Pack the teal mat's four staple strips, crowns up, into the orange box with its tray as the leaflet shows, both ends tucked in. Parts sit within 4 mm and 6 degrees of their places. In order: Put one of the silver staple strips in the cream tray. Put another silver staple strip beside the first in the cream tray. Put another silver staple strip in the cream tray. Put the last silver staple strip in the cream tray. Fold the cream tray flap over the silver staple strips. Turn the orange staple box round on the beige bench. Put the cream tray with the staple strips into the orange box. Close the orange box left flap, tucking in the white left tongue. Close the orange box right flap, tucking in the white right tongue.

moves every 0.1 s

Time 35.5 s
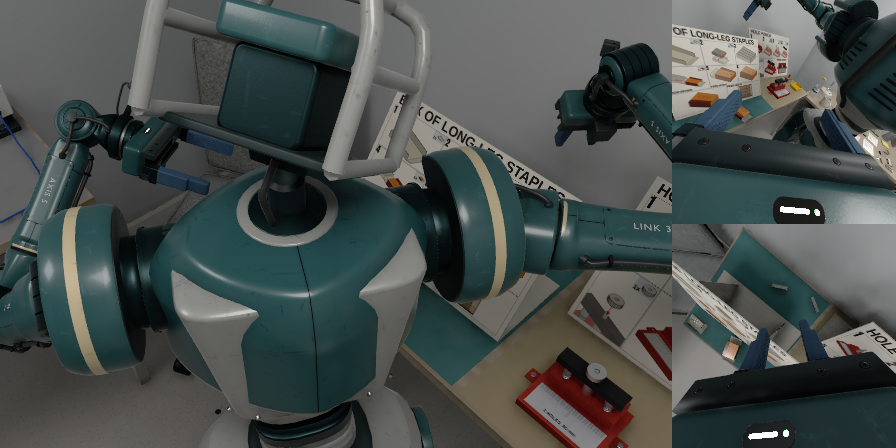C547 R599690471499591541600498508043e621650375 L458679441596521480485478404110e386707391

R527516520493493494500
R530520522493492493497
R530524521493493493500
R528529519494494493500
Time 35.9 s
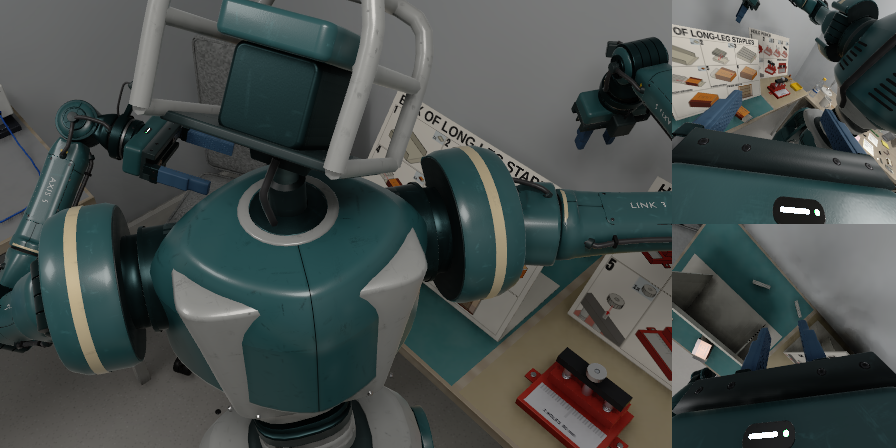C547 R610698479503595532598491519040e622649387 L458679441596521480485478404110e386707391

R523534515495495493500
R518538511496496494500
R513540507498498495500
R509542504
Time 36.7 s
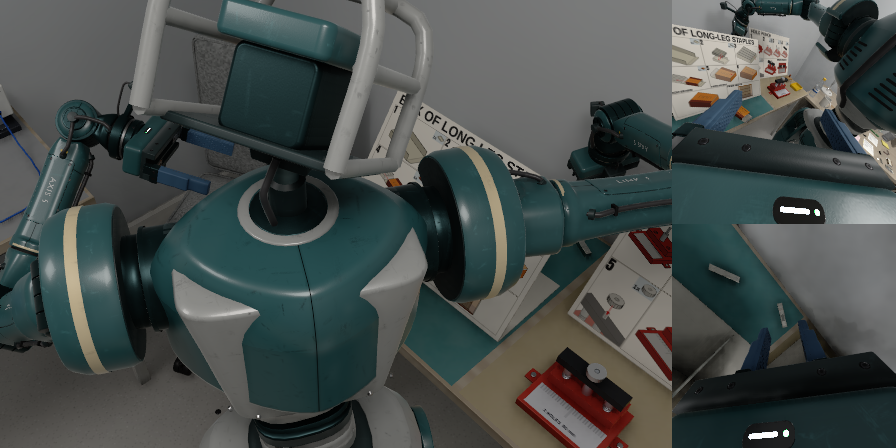C547 R621733485513596526595481525040e621651401 L458679441596521480485478404110e386707391

R504542501499500498500
R504542501499500497500
R504540501500501497500
R504537500500501498500
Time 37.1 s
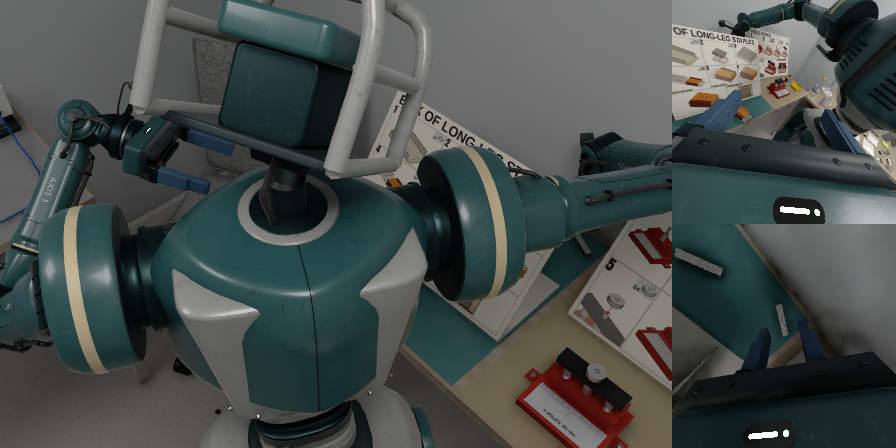C547 R622751485516596525594478525040e619655410 L458679441596521480485478404110e386707391

R503528500500500499500
R502519500500500499500
R501508500500500499500
R500502500
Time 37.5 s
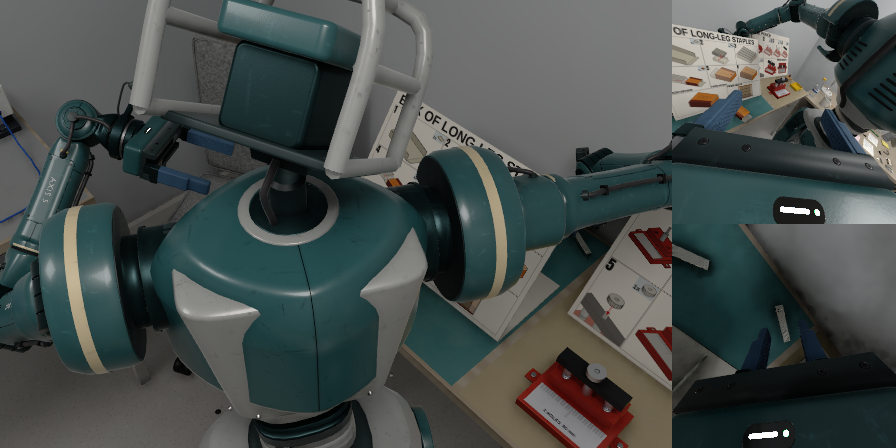C547 R623760485517595524594477525040e618658414 L458679441596521480485478404110e386707391

hold
hold
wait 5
R501506501500500500491
R501513502500500500485
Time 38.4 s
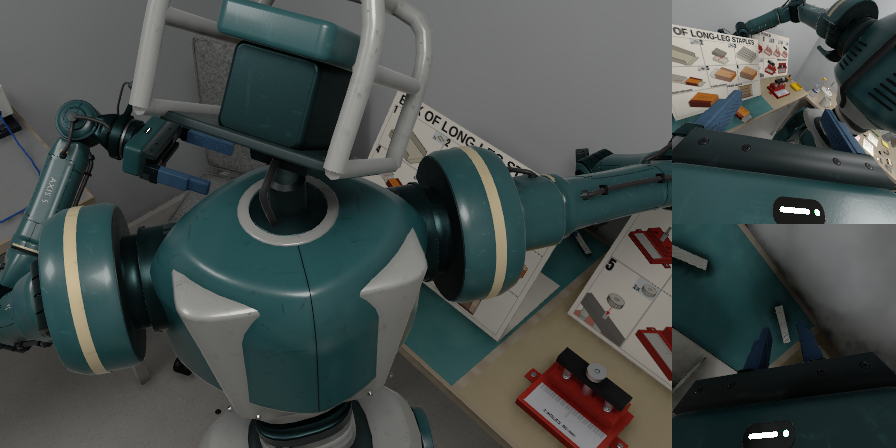C547 R623762485517595524594477525031e617659415 L458679441596521480485478404110e386707391

R501518502
R502518502500501500496
R502516502e494505513
R502513502e495505510
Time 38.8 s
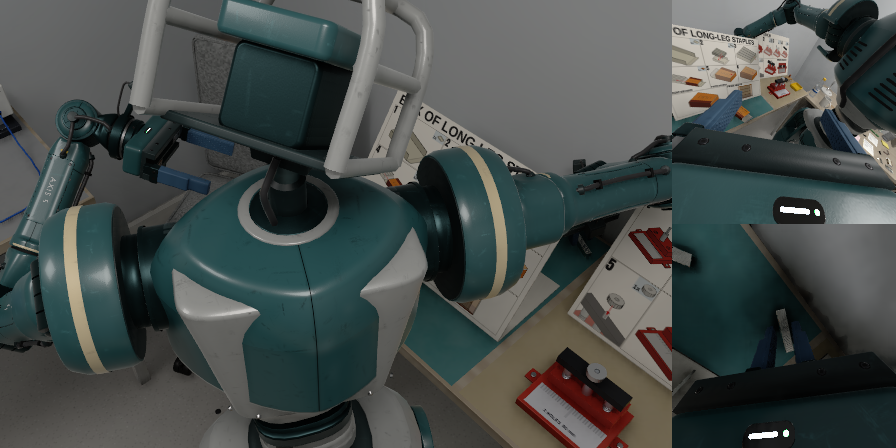C547 R624769486517596524594477524023e615662420 L459678441596521480485478404110e386707391

R502507502e497502506
Re499500502
R500499501
hold
hold
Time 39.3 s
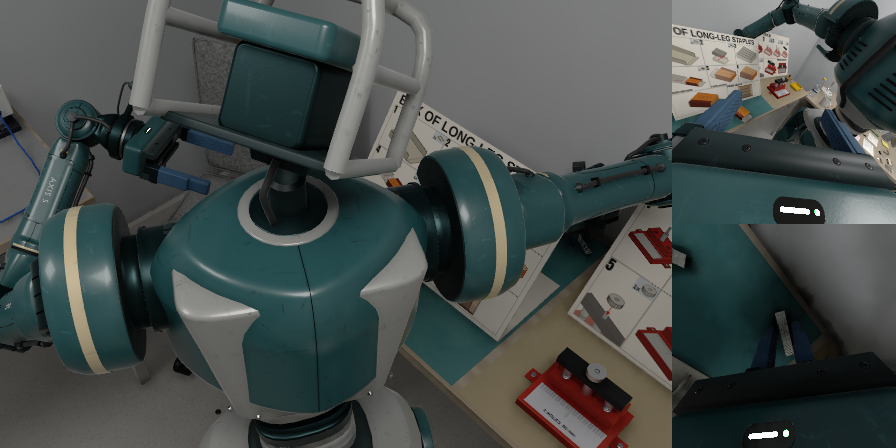C547 R624770487517595524594477524023e614663421 L458679441596521480485478404110e386707391

hold
hold
R500501500
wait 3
R500500499500500500484
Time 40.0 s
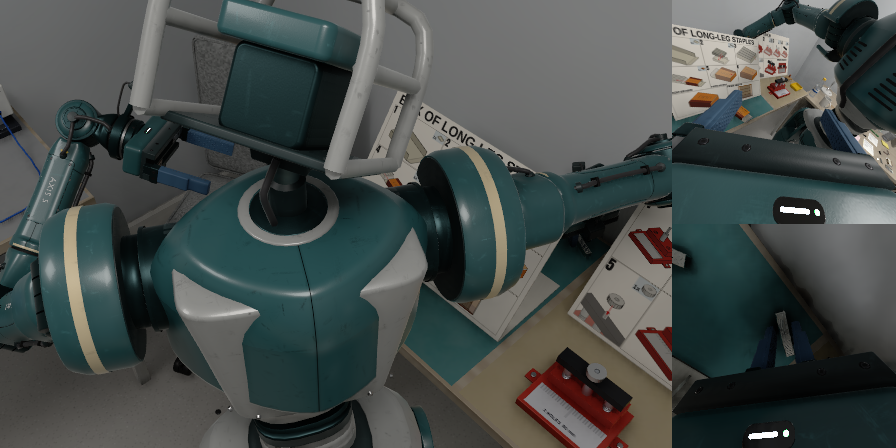C547 R624771487517595524594477524023e614663422 L458679441596521480485478404110e386707391

hold
R500500500
hold
hold
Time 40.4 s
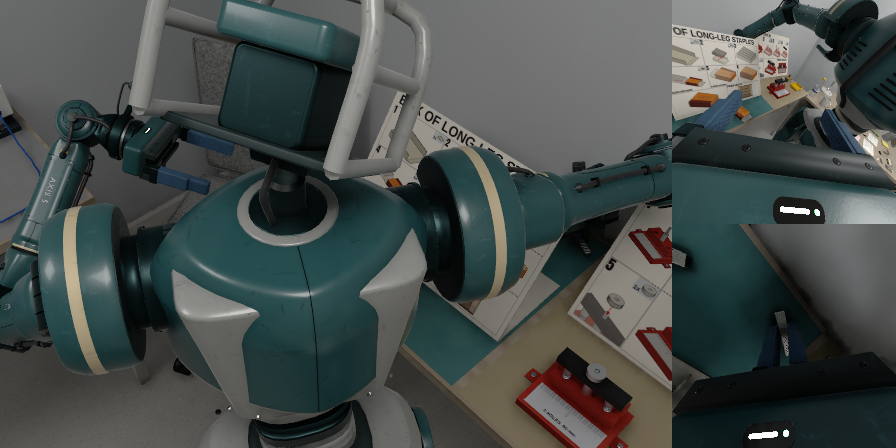C547 R624770486517595524594477524012e614663421 L458679441596521480485478404110e386707391

hold
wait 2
R499498500
R499493500
R498488499
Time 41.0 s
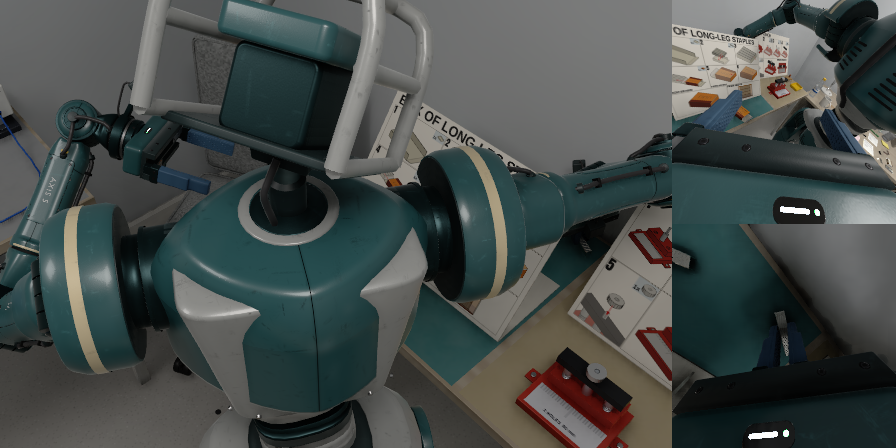C547 R624768486517595524594477524012e615662421 L459679441596521480485478404110e386707391

R497484498
R496483497
R496485498
R498489498
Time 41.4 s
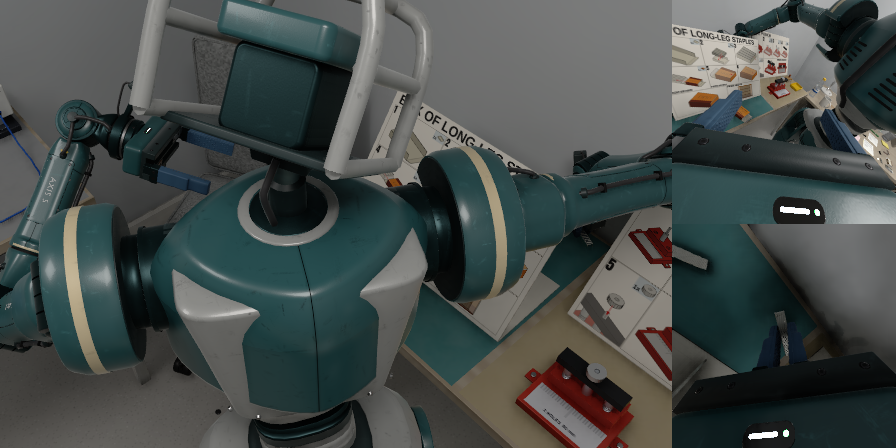C547 R622762485517595524594477524012e617659416 L458679441596521480485478404110e386707391

hold
R500499500
hold
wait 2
R498489499
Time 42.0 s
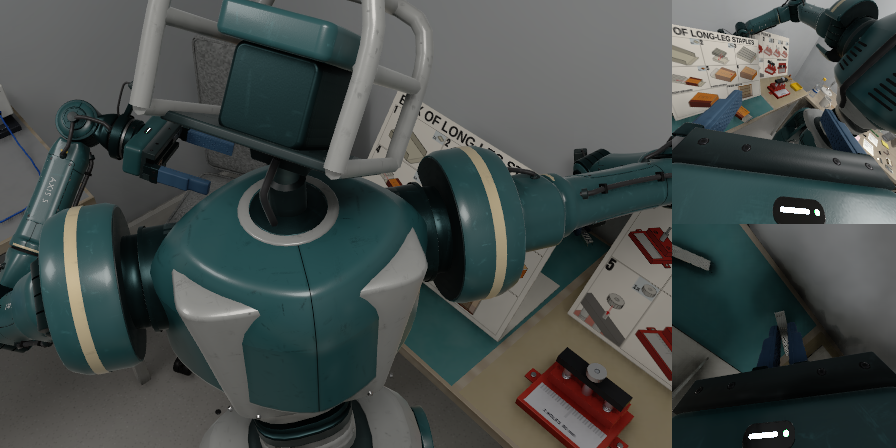C547 R622761485517595524594477524012e617658415 L458679441596521480485478404110e386707391

R495476499500500501500
R492466498500500502500
R491460498500499503500
R491457499500499503500
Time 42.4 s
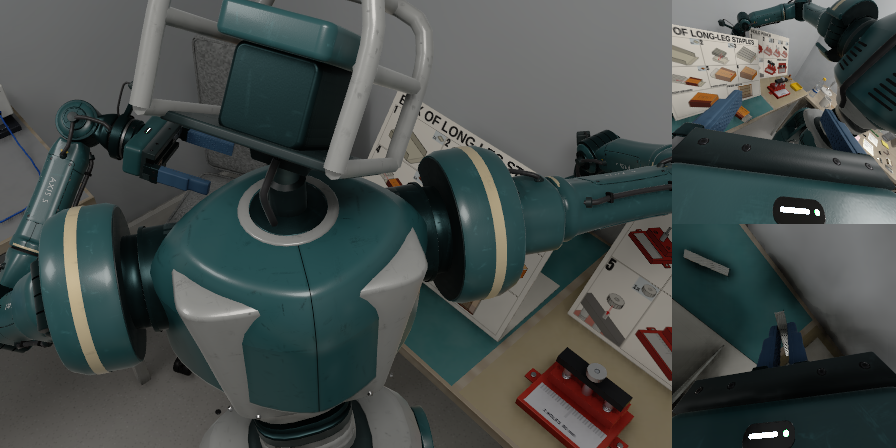C547 R620747485515596524595479525012e620654408 L458679441596521480485478404110e386707391

R490455500500499503500
R490454500500499503500
R490454501500498503500
R490452502500497503500
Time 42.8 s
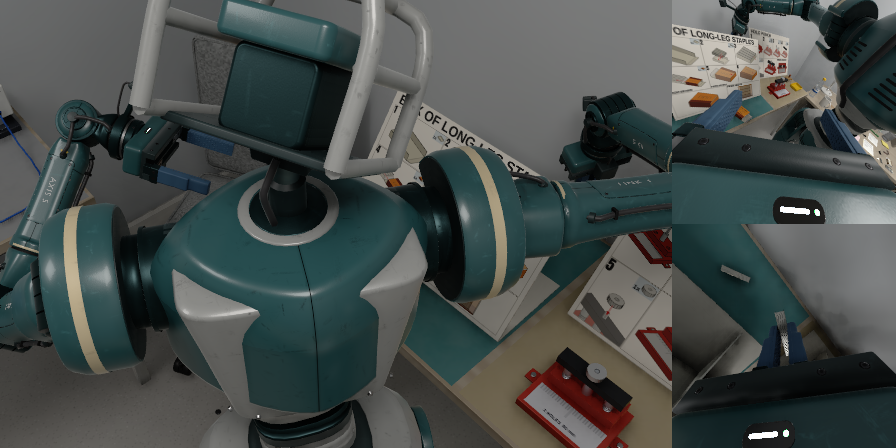C547 R616727485511596525595482527012e621651400 L458679441596521480485478404110e386707391

R490452503500496503500
R489452503500496503500
R487452504500496504500
R480455503500496504500
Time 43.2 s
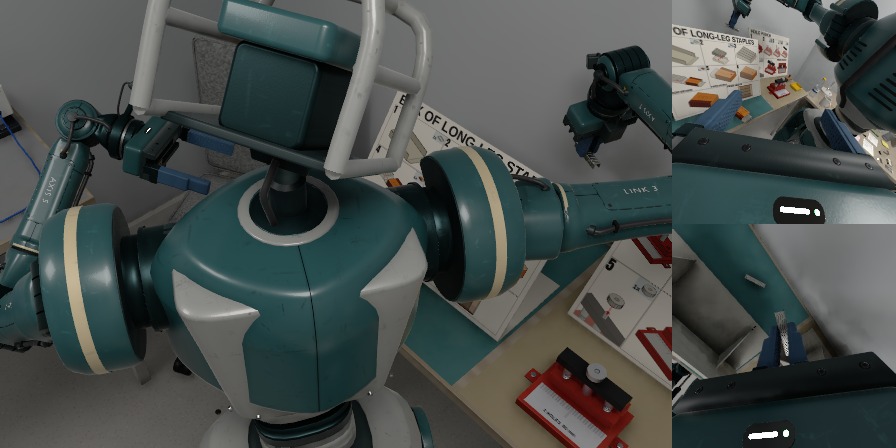C547 R611706486505596526594487532012e622650397 L458679441596521480485478404110e386707391

R471461502501495504500
R461472501501494504500
R454481500501495504500
R450491499500495504500
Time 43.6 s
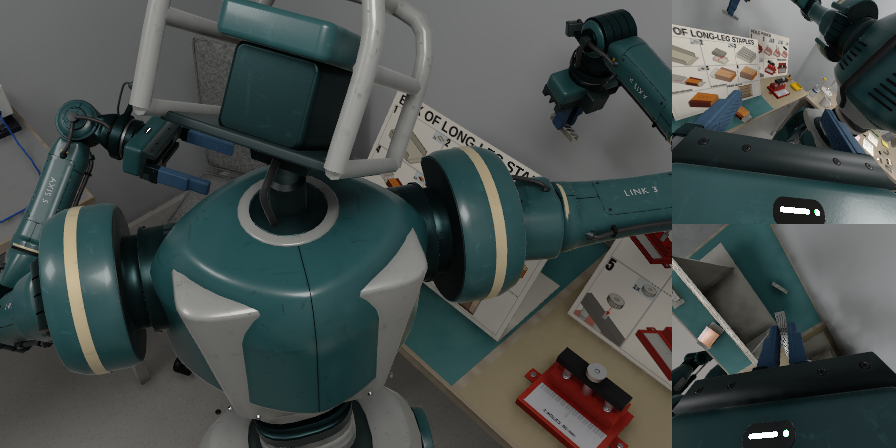C547 R598694486498596527592491539012e621650400 L458679441596521480485478404110e386707391

R449497498501495503500
R448500498501495503500
R448500498501495504500
R448502498501495504500
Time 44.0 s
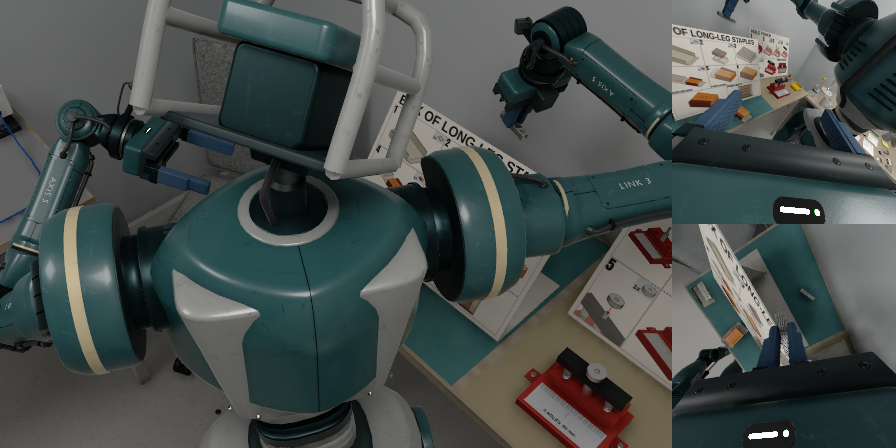C547 R573692485491596528589495546012e620651407 L458679441596521480485478404110e386707391

R449504497501495503500
R449507497500495503500
R450511496500496503500e489503529
R452516496500496502500e488502529 Le500499498
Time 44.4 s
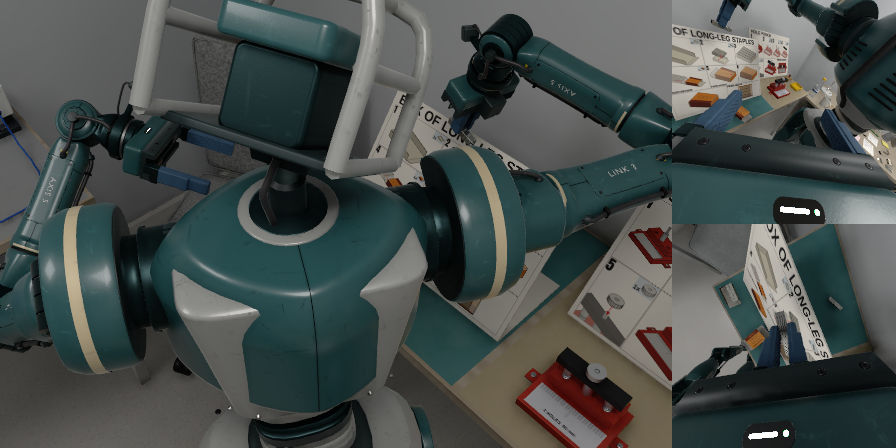C547 R554694483486595528586498551012e616653419 L458679441596521480485478404110e386707391

R454521495500496501500e487504530
R457526494499496500500
R460530494498496500500
R463534494499497500500
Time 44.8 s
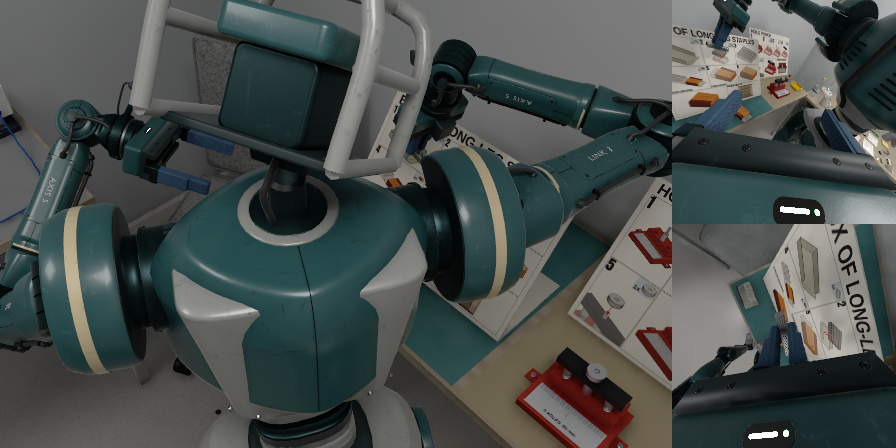C547 R532706480483595525582500557012e609656432 L458679441596521480485478404110e386707391

R466537493499497499500
R468538493498497499500
R469539494498497499500
R470540494498498499500e475517522
